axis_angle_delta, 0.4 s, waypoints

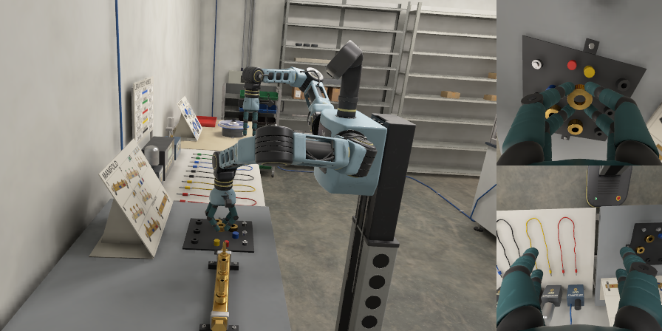R 363 -307 299, 0 0 -100, 0 100 0, 112, tips 19 -66 131, 19 66 131, -19 66 131, -19 -66 131. L 444 110 62, 1 0 -100, 97 26 1, 13, tips 19 15 130, 19 -14 130, -19 -13 130, -19 15 130. Base. Camera 396 1271 639, -2 -95 -30, -100 0 7

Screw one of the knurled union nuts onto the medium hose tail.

right position: 0.0 0.1 0.0; rotation: -0.97 -0.23 -0.04 0.1
left position: -0.3 9.8 5.2; rotation: 0.00 0.01 1.00 32.3; gripper: 0.0; thumb: -0.1 -1.0 -0.4; index: 0.0 1.7 -0.7; middle: 0.0 1.7 -0.8; ring: 0.0 -1.8 -0.8
base: 0.0 0.0 0.0
